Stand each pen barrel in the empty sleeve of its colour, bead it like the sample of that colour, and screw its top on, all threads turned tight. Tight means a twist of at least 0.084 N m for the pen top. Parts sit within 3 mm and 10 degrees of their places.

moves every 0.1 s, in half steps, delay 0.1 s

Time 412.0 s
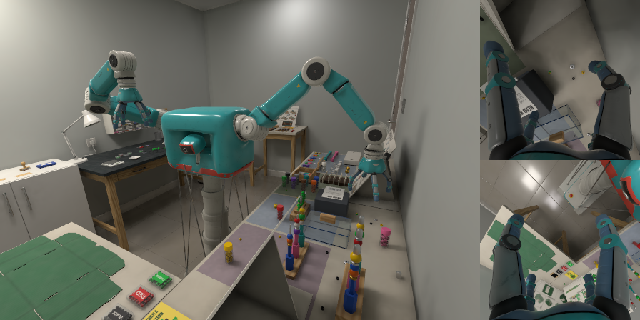C518 R397526463499600500585500448126t500427623i572500623m500572623r428500623e344505500 L614594443505600507596498473110t500561623i594500611m500438623r404500609e567489462

Lt500495500m500511500
Lt500495500m500512500
Lt500494500m500512498
Lt500493500m500512495
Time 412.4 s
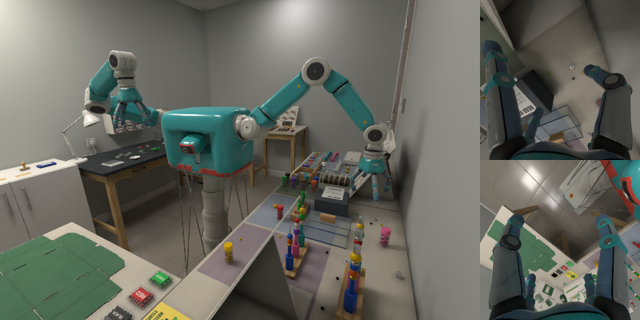C518 R397526463499600500585500448126t500427623i572500623m500572623r428500623e344505500 L614594443505600507596498473087t500553623i594500610m500453623r404500609e567489462

Lt500492500m500512491
Lt500492499m500513490
Lt500492497m500511493
Lt500491494m500511496
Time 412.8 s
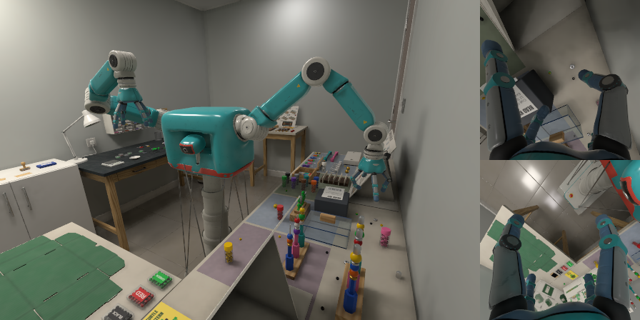C518 R397526463499600500585500448126t500427623i572500623m500572623r428500623e344505500 L614594443505600507596497473061t500543623i595500610m500469613r404500609e567489462

Lt500489491m500510499
Lt500489491m500506499
Lt500491494m500505500
Lt500493497
